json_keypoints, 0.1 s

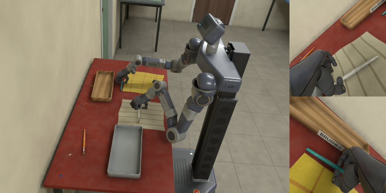R 552 -366 -2, 0 0 -100, 100 4 0, 2, tips 18 34 106, 19 58 107, 7 43 67, -10 41 60, -21 40 54. L 400 0 62, 0 0 -100, -100 -1 0, 20, tips 17 -22 106, 17 -71 108, 6 -44 74, -10 -40 65, -21 -40 59. Base. Camera 399 1295 1135, -2 -80 -60, -100 -4 8
{"right": {"points": [551.7, -366.6, 117.7, 540.5, -366.6, -2.3, 562.5, -365.8, -2.3], "thumb": [18.0, 33.5, 106.1], "index": [18.8, 57.7, 107.3], "middle": [6.6, 43.4, 66.9], "ring": [-9.5, 40.7, 60.0], "little": [-21.1, 40.4, 54.0]}, "left": {"points": [399.6, 0.4, 181.7, 379.9, 0.1, 61.6, 420.0, 0.5, 61.7], "thumb": [17.1, -22.5, 106.3], "index": [16.9, -71.3, 107.8], "middle": [6.2, -43.8, 74.2], "ring": [-9.5, -40.0, 65.4], "little": [-21.5, -39.5, 59.1]}, "base": [0.0, 0.0, 0.000]}

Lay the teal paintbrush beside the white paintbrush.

{"right": {"points": [551.7, -366.6, 121.6, 541.1, -366.6, 1.6, 561.7, -365.8, 1.5], "thumb": [18.4, 37.1, 104.7], "index": [19.4, 53.8, 105.5], "middle": [6.6, 43.4, 66.8], "ring": [-9.8, 40.0, 60.6], "little": [-20.7, 40.4, 53.9]}, "left": {"points": [400.0, 16.5, 185.1, 380.1, 16.2, 65.1, 420.4, 16.5, 65.2], "thumb": [17.0, -22.4, 106.4], "index": [16.5, -70.9, 107.7], "middle": [6.3, -43.8, 74.3], "ring": [-9.5, -39.6, 64.9], "little": [-21.3, -39.5, 59.2]}, "base": [-0.1, 0.1, 0.000]}
